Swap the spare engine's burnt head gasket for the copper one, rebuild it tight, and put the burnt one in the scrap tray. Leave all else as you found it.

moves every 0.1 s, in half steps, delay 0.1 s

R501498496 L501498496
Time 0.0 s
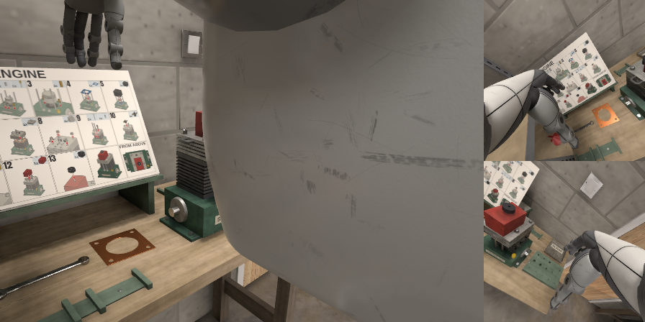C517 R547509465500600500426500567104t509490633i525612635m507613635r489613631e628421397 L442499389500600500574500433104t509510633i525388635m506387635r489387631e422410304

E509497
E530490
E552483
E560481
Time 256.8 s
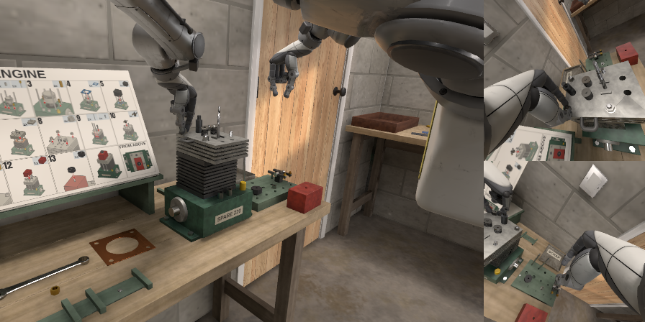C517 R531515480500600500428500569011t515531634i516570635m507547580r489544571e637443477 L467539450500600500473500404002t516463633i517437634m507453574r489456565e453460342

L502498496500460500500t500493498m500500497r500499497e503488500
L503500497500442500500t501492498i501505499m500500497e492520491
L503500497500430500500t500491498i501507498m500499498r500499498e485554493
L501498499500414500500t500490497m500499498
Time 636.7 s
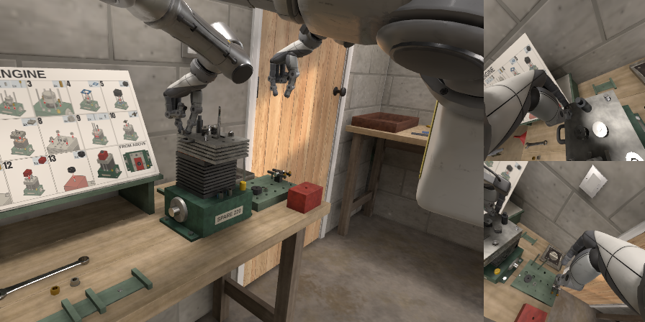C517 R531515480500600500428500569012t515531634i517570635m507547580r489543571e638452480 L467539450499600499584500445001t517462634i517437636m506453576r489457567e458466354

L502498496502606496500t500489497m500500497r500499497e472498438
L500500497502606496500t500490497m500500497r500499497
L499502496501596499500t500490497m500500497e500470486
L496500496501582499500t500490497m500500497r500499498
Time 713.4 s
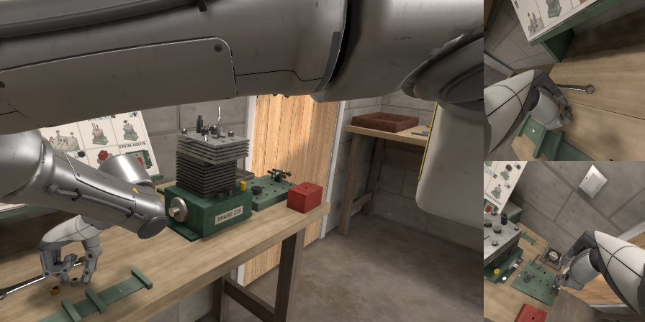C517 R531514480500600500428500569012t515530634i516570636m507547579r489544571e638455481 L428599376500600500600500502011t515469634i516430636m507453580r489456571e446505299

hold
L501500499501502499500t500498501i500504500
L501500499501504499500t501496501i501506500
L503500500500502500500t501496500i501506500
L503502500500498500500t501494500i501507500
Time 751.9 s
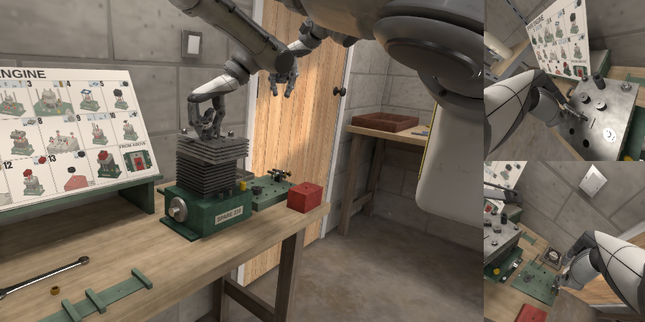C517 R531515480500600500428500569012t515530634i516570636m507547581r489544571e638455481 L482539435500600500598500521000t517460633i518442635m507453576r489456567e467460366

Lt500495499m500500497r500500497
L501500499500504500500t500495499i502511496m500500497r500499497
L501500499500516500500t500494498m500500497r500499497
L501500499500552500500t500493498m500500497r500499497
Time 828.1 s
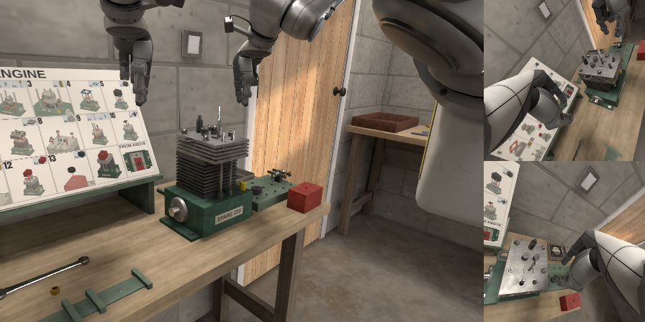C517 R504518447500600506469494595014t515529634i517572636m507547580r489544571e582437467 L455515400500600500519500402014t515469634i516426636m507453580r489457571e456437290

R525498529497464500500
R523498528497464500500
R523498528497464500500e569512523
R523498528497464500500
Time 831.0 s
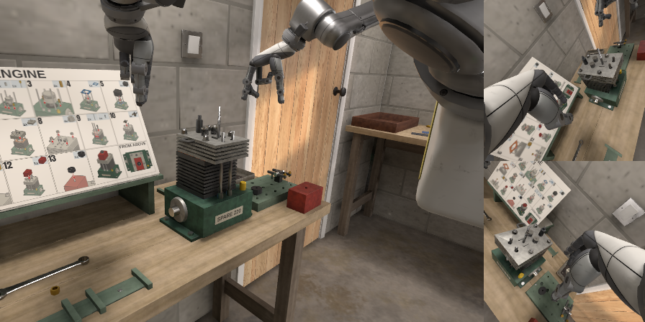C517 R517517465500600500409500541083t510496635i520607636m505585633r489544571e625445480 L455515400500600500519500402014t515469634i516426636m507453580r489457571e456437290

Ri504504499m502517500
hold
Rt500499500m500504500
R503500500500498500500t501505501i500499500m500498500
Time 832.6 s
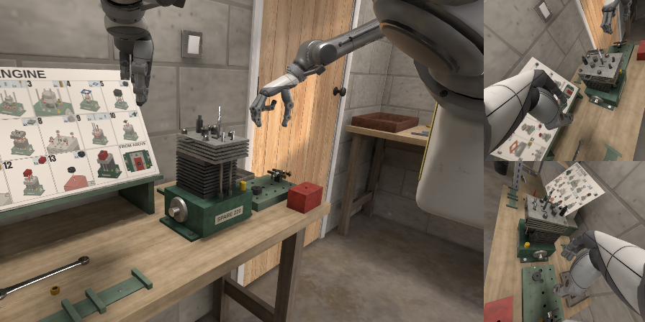C517 R528540487500600500402500479065t512511634i525593636m507591636r489543572e632453482 L455515400500600500519500402014t515469634i516426636m507453580r489457571e456438290

R519538534500464500500t500501500i500499500m500500499r500500499
R519538532500464500500t500501500i500500499m500499500
R519540534500464500500t500498500i500499500m500501500r500500501
R520546542500466500500i500499500m500501500
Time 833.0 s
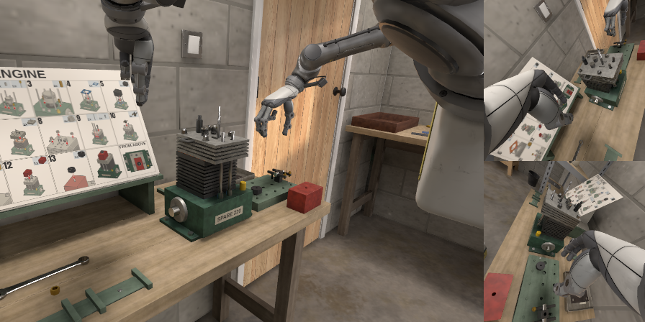C517 R532548493500600500410500457062t512513634i525592635m507590635r489543571e631462484 L455515401500600500519500402014t515469634i516426636m507453580r489457571e456438290

R523560553500470500500e466558513
R522570561501472499500
R521572563501474499500
R520568559501476499500
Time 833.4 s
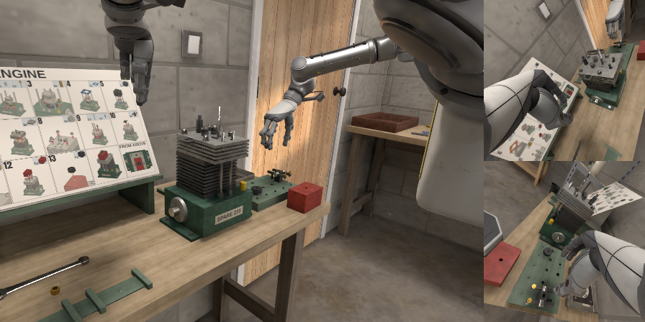C517 R536561505500600499422499438063t512511634i525591635m507591635r489544571e626474487 L455515400500600500519500402014t515469634i516426636m507453580r489457571e456437290

R514552544503480500500
R511534529503486500500
R507514513501492499500
R503502503
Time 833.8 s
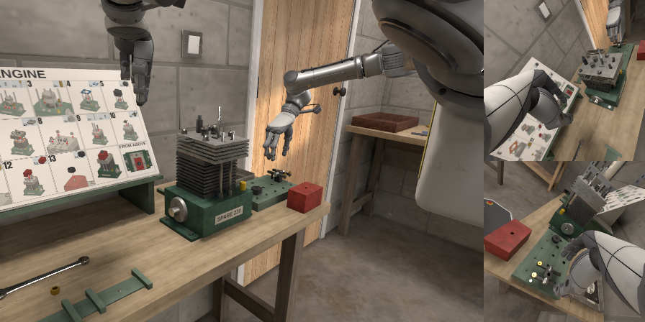C517 R539571514500600500430499428063t512511634i525591635m507591635r489544571e619486487 L455515401500600500519500402014t515469634i516426636m507453580r489457571e456437290

hold
hold
hold
hold
hold
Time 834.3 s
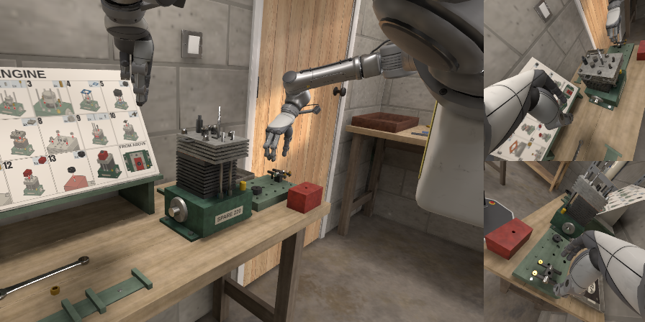C517 R539572514500600500431500428063t512511634i525591635m507591635r489544571e618486487 L455515401500600500519500402014t515469634i516426636m507453580r489457571e456437290

R499496499
hold
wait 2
R506516492501498501500e494508500
R510534488501496501500e492516500
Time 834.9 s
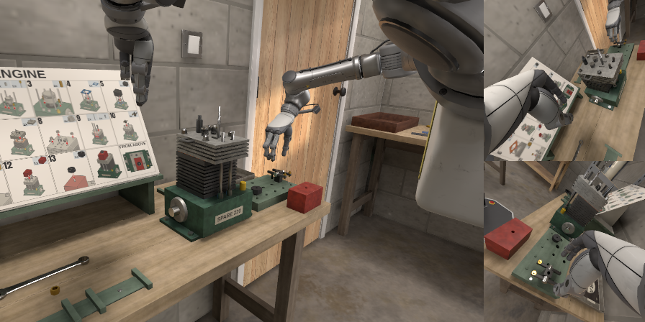C517 R539571514500600500431500428063t512511634i525591635m507591635r489544571e617486487 L455515401500600500519500402014t515469634i516426636m507453580r489457571e456437290

R510540490500496500500
R507534493
R503532494500498500500
R502532496
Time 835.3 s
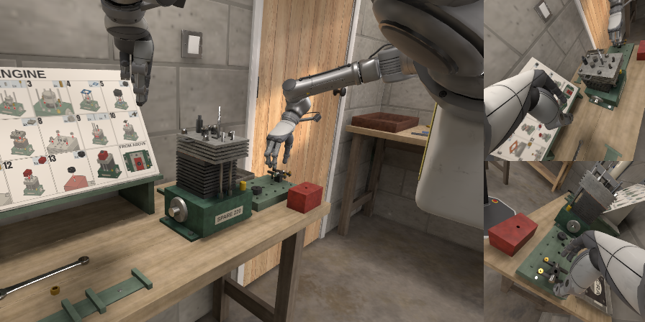C517 R540579513500600500432500426063t512511634i525591635m507591635r489544571e617490487 L455515401500600500519500402014t515469634i516426636m507453580r489457571e456438290

R501530499
R503526497
R500514497
hold
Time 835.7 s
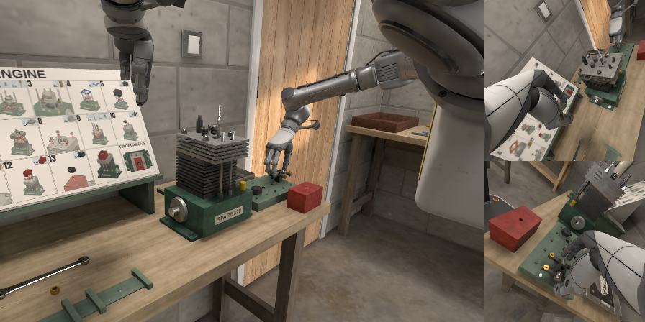C517 R540586513500600500433500426063t512511634i525591635m507591635r489544571e615494487 L455515401500600500519500402014t515469634i516426636m507453580r489457571e456438290

hold
hold
R501498499500502500500t501503500i500497500m500497500
R501498499500504500500t501505500i500495500m500495500
R501498499500502500500i500495500m500495500
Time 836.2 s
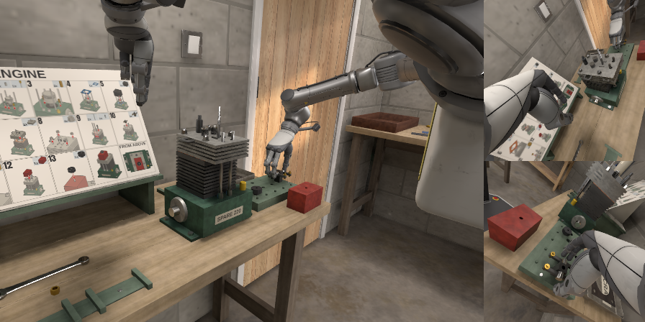C517 R540586513500600500433500426062t512512634i525590635m507590635r489544571e615495487 L455515400500600500519500402014t515469634i516426636m507453580r489457571e456438290

R502496496500498500500t501504500i500495500m500495500
R502496496500500500500t501504500i500495500m500495500
Rt501504500i500495500m500495500
R501498499t501504500i500495500m500495500
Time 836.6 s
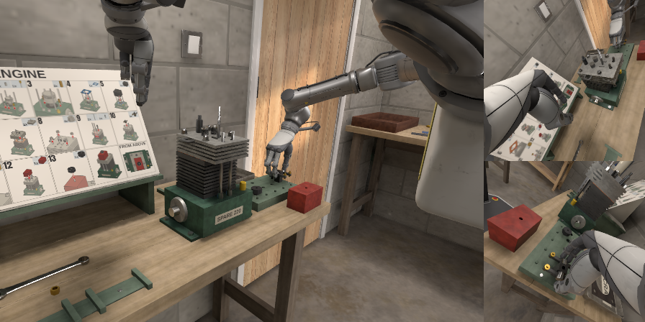C517 R540586513500600500432500426049t513518634i525583635m507583635r489544571e615495487 L455515401500600500519500402014t515469634i516426636m507453580r489457571e456438290

R501498499500498500500t501504500i500499500m500495500
Rt500499500m500495500
R501498499500498500500t500504499i500497499m500499499
Rt501513498i499492499m500496499r500500497
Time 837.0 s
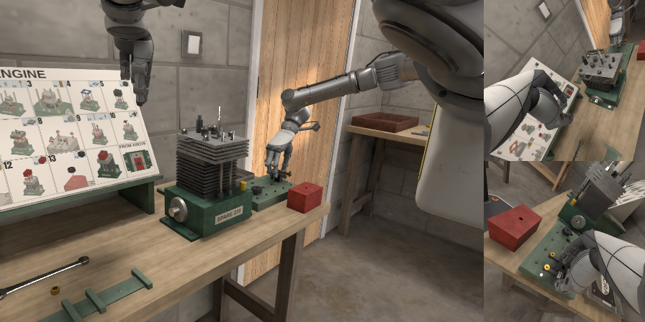C517 R540586513500600500433500426044t513519634i526581636m507578636r489544571e615495487 L455515400500600500519500402014t515469634i516426636m507453580r489457571e456438290

Rt502522495i499490498m500492497
R500494497t502522495i499489498m500491497r500500497
R500476497t502522495i499488498m500490497r500500497e497486500
R500454497t501521496r500500497e504472502
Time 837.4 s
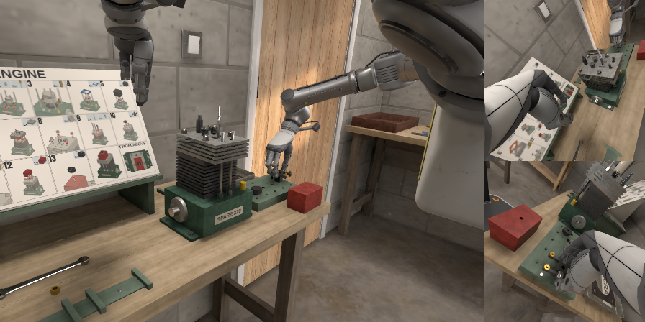C517 R540586513500600500433500426041t514522634i526580635m507578635r489544568e615494487 L455515401500600500519500402014t515469634i516426636m507453580r489457571e456438290

R500436497t501521496r500500497e506464503
R502430496t501521495r500501497e510462502
R500430497t501522495r500501497e507466502
R500432497t501522495r500501497e504468502
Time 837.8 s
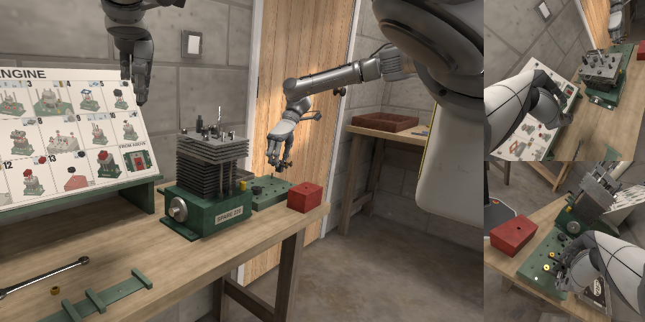C517 R540575513500600500433500426041t514522634i526580635m507577635r489544564e618487487 L455515401500600500519500402014t515469634i516426636m507453580r489457571e456437290

R497434491t501522495
R496432487t501521495r500501498
R492434480t501521495
R485434476t501522495r500502499
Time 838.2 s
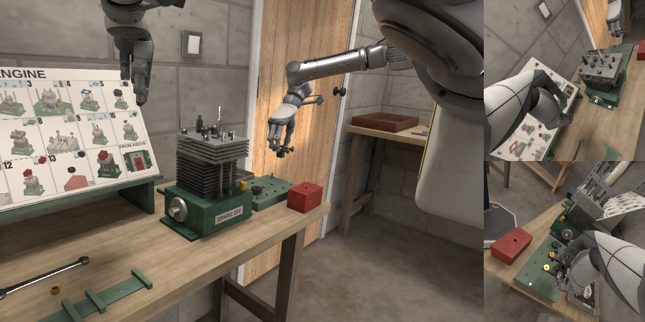C517 R540562511500600500433500426041t514522634i526580635m507577635r489545561e621480487 L455515401500600500519500402014t515469634i516426636m507453580r489457571e456438290

R477430461t501522495e499462496
R470420448500502500500t501522495e499454496
R465416440t502522495e497456494
R461418432t502522495e489458494
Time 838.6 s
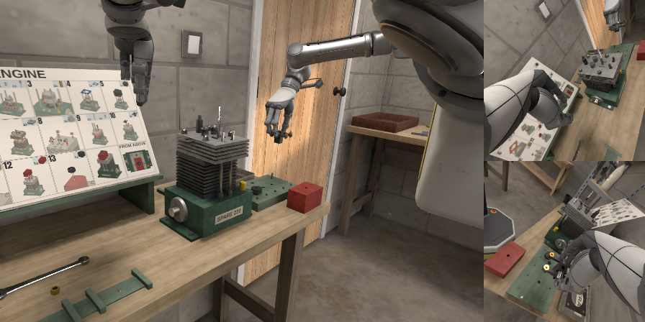C517 R535547504500600500432500426041t514522634i526580635m507577635r489547560e623471486 L455515401500600500519500402014t515469634i516426636m507453580r489457571e456437290

R461420430t502522495e487460493
R461420430499502501500t502521495e485460493
R459420431t502521495e480460491
R458418430t502522495
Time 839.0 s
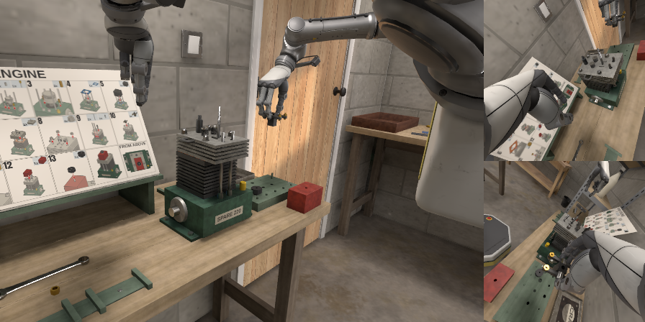C517 R527530490500600500432500427041t514522634i526580635m507577635r489547560e623461485 L455515400500600500519500402014t515469634i516426636m507453580r489457571e456437290

R457420428t502522495
R455424427500502500500t502521495
R450436424t502521495e456468489
R441450421t502522495e444470487
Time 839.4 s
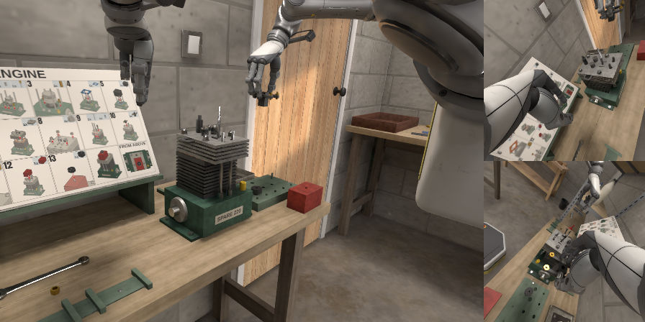C517 R517514475500600500431500428041t514522634i526580635m507577635r489547560e618453483 L455515400500600500519500402014t515469634i516426636m507453580r489457571e456438290

R434468419t502522495e434476485
R430482417t502521495e427484484
R427494417499500501500t502521495e423490482
R430500423t502521495e421494481
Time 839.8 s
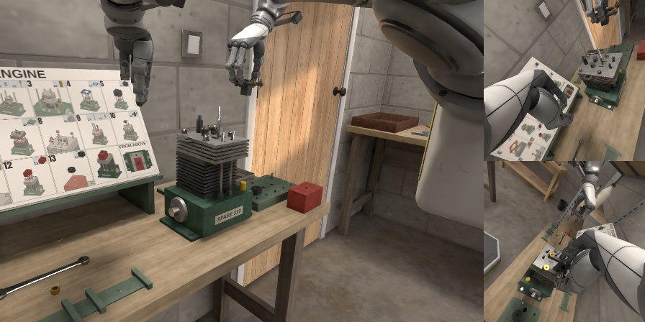C517 R503507459501600500431501428041t514522634i526580635m507577635r489547560e605447479 L455515400500600500519500402014t515469634i516426636m507453580r489457571e456438290

R444504438t502522495e434498483
R460508455t502521495e449504487
R478516474t502521495e469510493
R492522488t502521495e483512500
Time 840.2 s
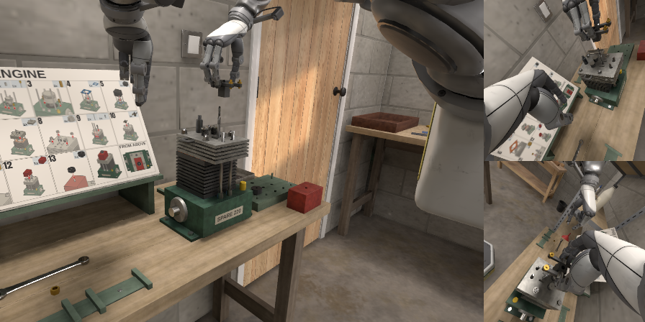C517 R491508445501600500431500428041t514522634i526580635m507577635r489547560e592445476 L455515400500600500519500402014t515469634i516426636m507453580r489457571e456437290

R500514497t502521495
R503504500t502521495
Rt502522495
Rt502522495
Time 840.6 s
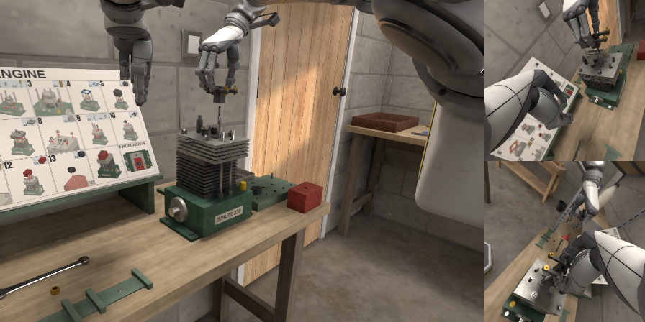C517 R489512444500600500431500428041t514522634i526580635m507577635r489547560e590447475 L455515400500600500519500402014t515469634i516426636m507453580r489457571e456437290

Rt502521495
Rt502521495
Rt502521495
Rt502522495
Rt502522495
Rt502521495
R504496499t502521495
Rt502521495
R504498499t502522495
R504498499t502522495
Rt502521495
Rt502521495
R503498500499504499500t502521495
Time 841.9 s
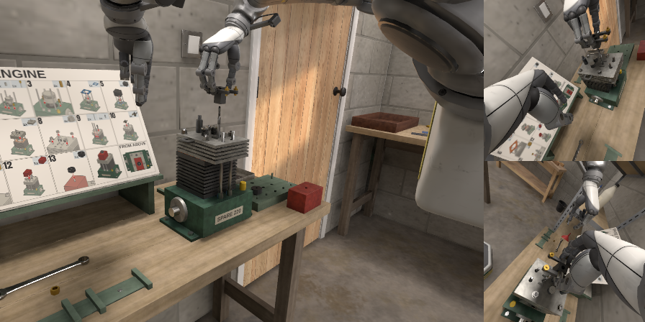C517 R489512444500600500431500428041t514522634i526580635m507577635r489547560e590447476 L455515400500600500519500402014t515469634i516426636m507453580r489457571e456437290

R503500500499508499500t502522495
R503502500497510497500t502522495
R503502500497510497500t502521495
R501502499t502521495
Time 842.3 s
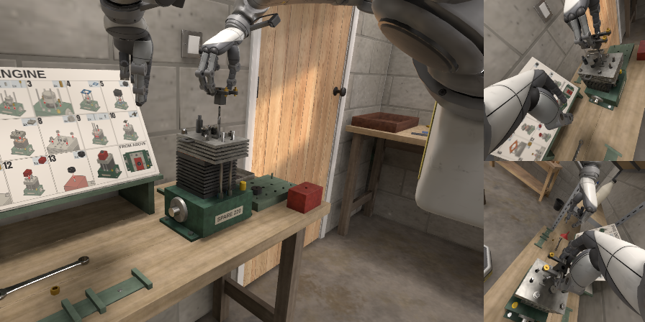C517 R489513444502600498427500432041t514522634i526580635m507577635r489547560e591446475 L455515400500600500519500402014t515469634i516426636m507453580r489457571e456437290

R503504497t502521495
R504504499t502522495
R503504500t502522495
R503502500t502521495
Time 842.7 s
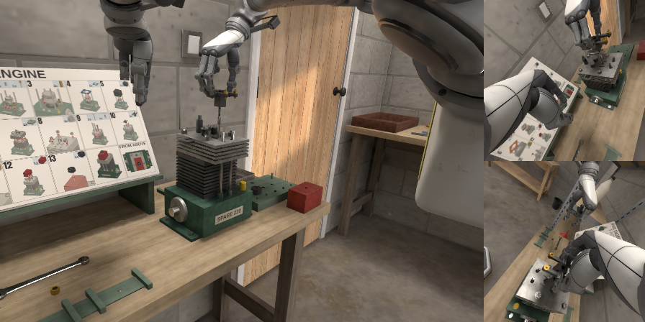C517 R489514444502600498426500433041t514522634i526580635m507577635r489547560e591446476 L455515400500600500519500402014t515469634i516426636m507453580r489457571e456437290

R503502500t502521495
R504500499t502521495
Rt502522495
Rt502522495
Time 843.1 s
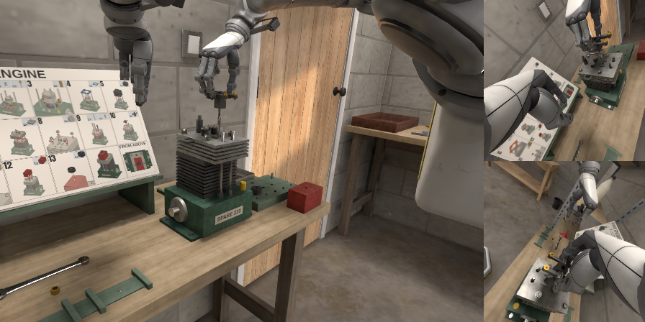C517 R490515444502600498426500433041t514522634i526580635m507577635r489547560e591447476 L455515400500600500519500402014t515469634i516426636m507453580r489457571e456437290

R501498499t502521495
Rt502521495
Rt502521495
Rt502522495
R504504499t502522495
R504520499t502521495
R503532500t502521495
R503536500t502522495e489518503
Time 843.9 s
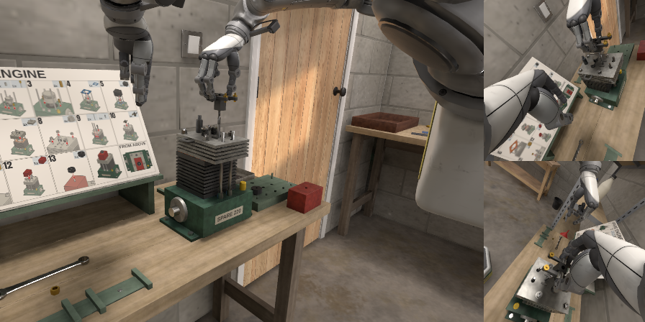C517 R490517444502600498426500433041t514522634i526580635m507577635r489547560e590448476 L455515400500600500519500402014t515469634i516426636m507453580r489457571e456437290

R503536500t502522495e490514501
R503536497t502521495
R503536497t502521495
R503534497t502522495
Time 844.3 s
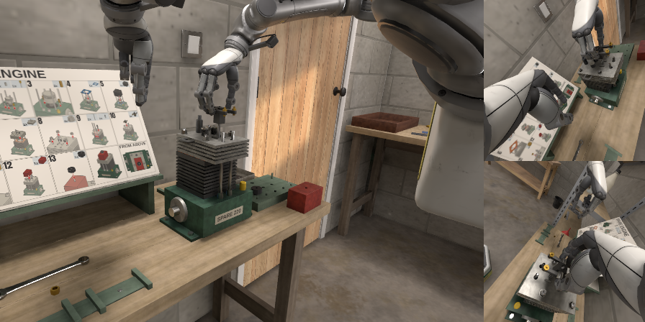C517 R489525444502600498426500433041t514522634i526580635m507577635r489547560e589451477 L455515400500600500519500402014t515469634i516426636m507453580r489457571e456437290

R504528499t502522495
R504520499t502521495
R503514500t502521495
R504512499t502522495
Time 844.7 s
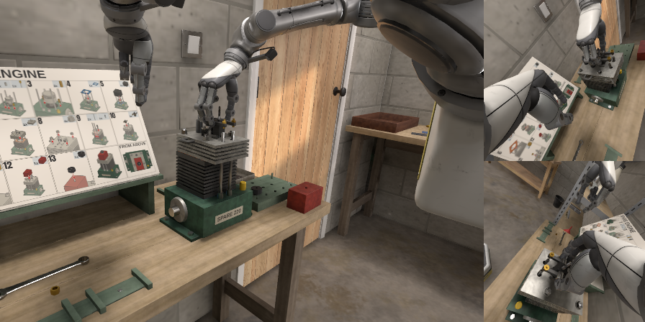C517 R489532444502600498426500433041t514522634i526580635m507577635r489547560e588454477 L455515400500600500519500402014t515469634i516426636m507453580r489457571e456437290

R504510499t502522495
Rt502522495
Rt502522495m499491498
Rt502521496
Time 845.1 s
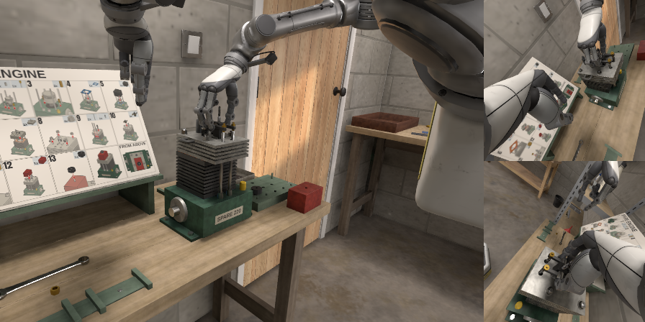C517 R489534444502600498426500433041t514522634i526580635m507577635r489547560e588455478 L455515400500600500519500402014t515469634i516426636m507453580r489457571e456437290

Rt502521495
R503498500t502522495
Rt502522495
Rt502522495
Rt502522495
Rt502521495
Rt502521495
Rt502521495
Rt502521495
Rt501515497i499491498m500494498 L500502497500498500500t500499500i500501500
Rt500504500i500497500m500498500 L493520490500494500500t500497499i500504499m500500499r500500499
Rt500499500i500501500m500501500 L484540480500490500500t501493499i501508498m500500497r500500497
R501500499500502500500 L471562469500484500500t500501500i500501500m499500500r500500501
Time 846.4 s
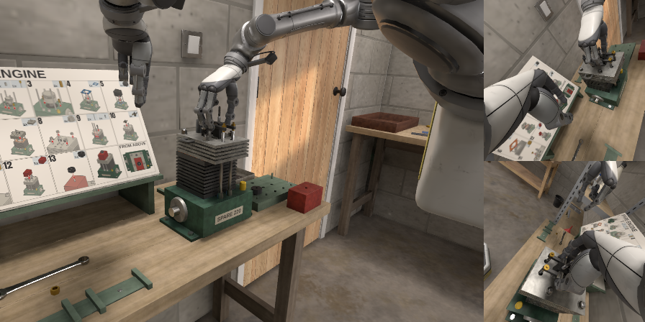C517 R489534444502600498426500433042t514521634i526580636m507578635r489547560e588455478 L454516400500600500521500402012t515468634i516427636m507453580r489457571e456439290

R501502499500504500500i500501500m500501500 L461576462500480500500t500498500i500502500m499500500r500499500
R501502499500502500500t500499500i500501500m500501500 L459584459500480500500t499503501i499496501m500500502r500500501
R501496499500498500500t500497500i500503500m500503500 L459586459500480500500
R503476497t499493500i500506500m500508500r500498504 L460586458501478501500e485556484
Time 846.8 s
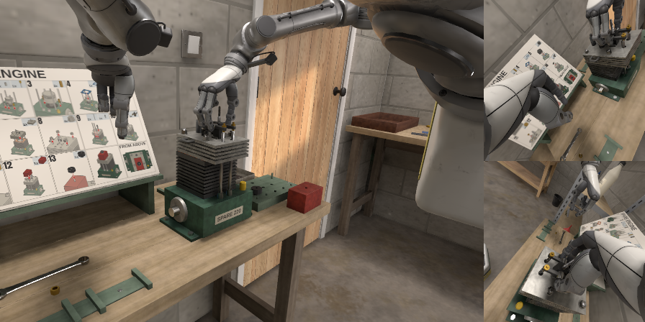C517 R489534444502600498425500434045t513519634i526582636m507580635r489547560e588455478 L446532392500600500533499406008t516466634i517430636m506453579r489456571e452449285

R504456499t499491500i500509500m500510500r500499505 L460586458501478501500
R504442499t499495500i500506500r500499506 L460586458501480501500
R506434500r500499506 L460586458500480500500
R513428507500504500500e517470495 L460586458500478500500
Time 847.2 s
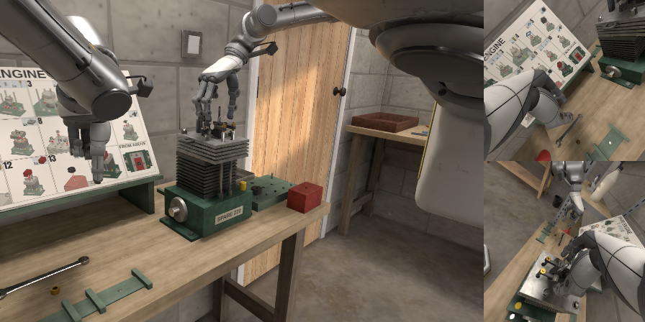C517 R489527444502600498425500433062t512511634i526590636m507589635r489546565e589452477 L437551384500600500547500412012t516468634i516427636m507453580r489457571e450461281

R524430516500512500500r500498504e531462495 L460586461501478501500
R540452528500524500500r500499502e551462499 L459586459501478501500
R553478538500534500500e564464500 L460584461501480501500
R561492544501536501500e569464498 L463580461500480500500
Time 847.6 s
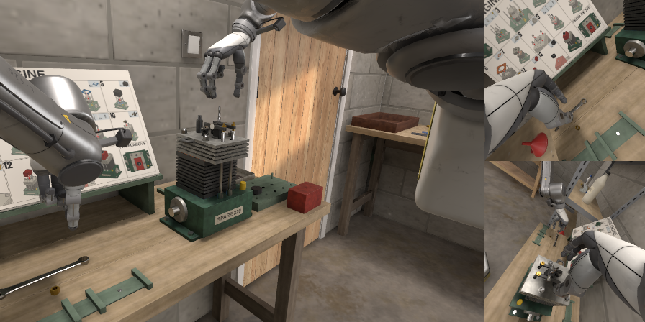C517 R494514447501600498420500441063t512511634i526591636m507590635r489543571e597444476 L428569375500600500561500421012t515468634i516427636m507453580r489457571e448473278

R562496546501538501500 L466572464500482500500
R564500544503538500500 L474556472501486501500
R562504543503538500500 L483538483500490503500
R564512541503538500500 L492518491
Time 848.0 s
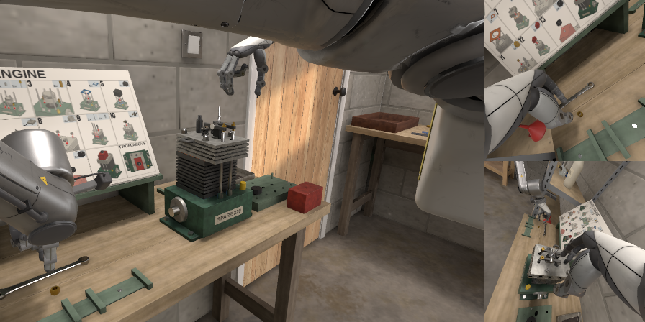C517 R506513457500600499406500465063t512511634i526591636m507590635r489544571e613437475 L420585368501600500570499429012t515468634i516427636m507453580r489457571e448484277

R564520539503538500500t500498500i500502500m500503500
R560526534501536499500t499495500i500506500m500506500e548500498
R556532527500536500500t499492500i500509500m500509500e545514504
R552538523500538500500t499492500m500507500
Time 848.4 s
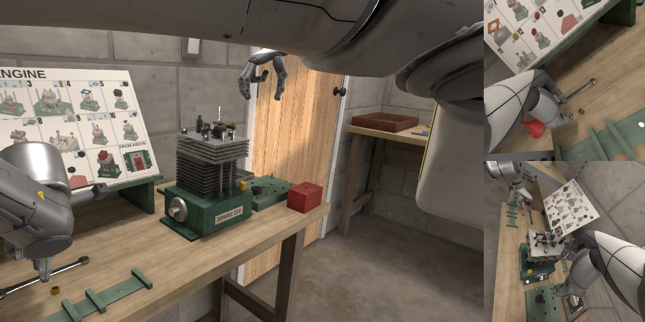C517 R519517465500600500400500492068t512509634i526593636m507593635r489544571e626434474 L419588367500600500572500430012t515468634i516427636m507453580r489457571e448486277

R550546521500538500500
R550552521500538500500
R552558520500538500500i500501500
R553558518500538500500
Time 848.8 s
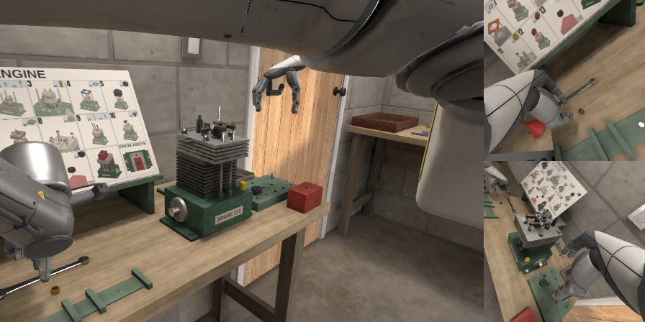C517 R529526470500600500402500520082t510501634i526600636m507600635r489544571e636443477 L419588367500600500572500430012t515468634i516427636m507453580r489457571e448486277

R553560518500538500500
R553560518501538501500
R550560518501538501500
R550558518500536500500e510534507
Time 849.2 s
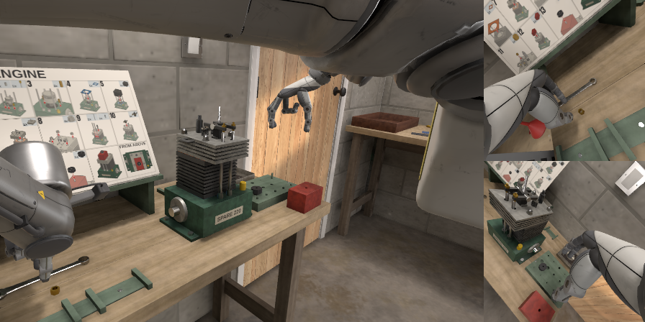C517 R540539474500600500412500547083t510501634i526601636m507600635r489544571e644454479 L419587367500600500572500430012t515468634i516427636m507453580r489457571e448486277

R546554517499534499500
R536540512500526500500
R525528506500518500500
R514512503
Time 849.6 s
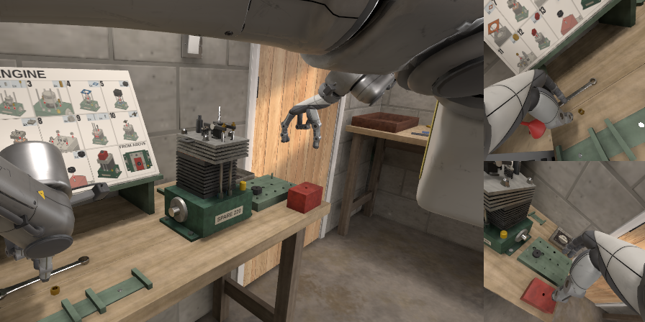C517 R549550478500600500425500566083t510501634i526601636m507600635r489544571e647460481 L419587367500600500572500430012t515468634i516427636m507453580r489457571e448486277

hold
hold
hold
hold
L503500500500492500500
